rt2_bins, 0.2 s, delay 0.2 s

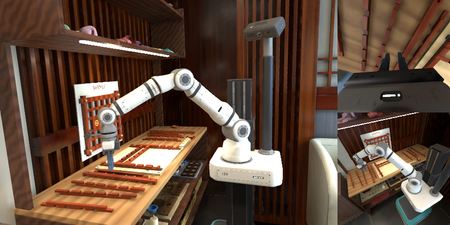R 491 -480 72, 0 0 -100, -86 -50 0, 22. Base. Camera 1335 142 455, -92 -37 -15, -37 93 -5

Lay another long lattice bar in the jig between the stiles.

0 155 133 125 128 127 103 204 128 128 128
